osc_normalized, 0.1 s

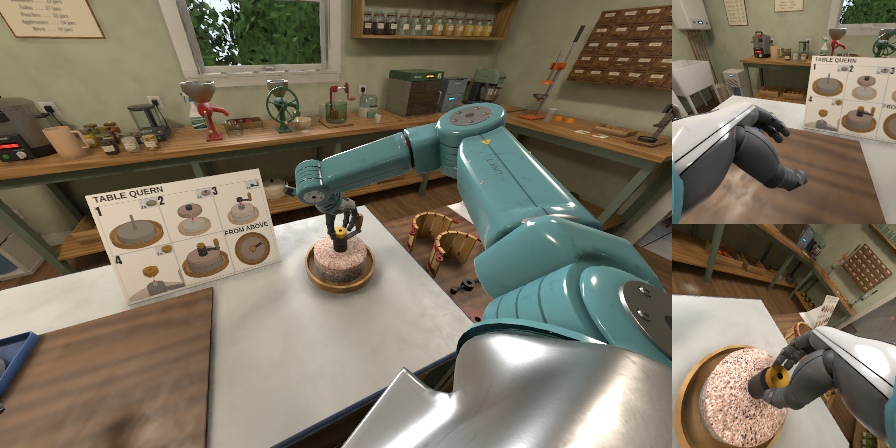R 474 -399 147, 0 0 -100, 8 -100 0, 42, tips 15 18 125, 25 74 125, 6 75 125. L 504 221 199, 16 -62 -77, -97 -25 0, 58, tips 15 -10 125, 24 -83 126, 6 -83 125. Base. Head -42 38. Camera 119 -58 555, 58 -53 -62, -67 -74 0

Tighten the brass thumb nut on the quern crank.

[0.002, 0.000, -0.001, -0.002, 0.001, 0.318, 0.11, 0.000, 0.000, 0.000, 0.000, 0.000, 0.000, 0.000, 0.000, 0.000, 0.000, 0.000, 0.000, 0.000, 0.000, 0.000, -0.20, 0.000, 0.000, 0.000, 0.000, 0.000, 0.000, 0.000, 0.000, 0.000, 0.000, 0.000, 0.000, 0.000, 0.000]
